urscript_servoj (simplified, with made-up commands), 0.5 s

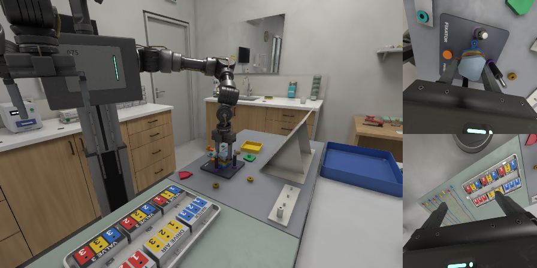R joints 140 12 -134 117 -43 31 -172, 459 -140 387, 0 0 -100, 0 100 0, 110. L joints 78 63 -110 105 -62 -13 57, 410 444 69, 0 0 -100, 96 28 0, 55. Torso joints 881. Camera 1003 -117 465, -76 55 -33, 60 80 -3
right: servoj([2.4368, 0.2147, -2.3344, 2.0342, -0.7456, 0.5446, -2.9960])
right: rq_move(0)
left: servoj([1.3632, 1.0970, -1.9223, 1.8365, -1.0745, -0.2253, 0.9881])
left: rq_move(128)
set_torso([0.881])

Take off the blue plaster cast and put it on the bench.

right: servoj([2.4373, 0.2152, -2.3343, 2.0354, -0.7455, 0.5441, -2.9955])
left: servoj([1.3838, 1.1074, -1.9130, 1.8558, -1.1022, -0.2172, 0.9996])
left: rq_move(147)
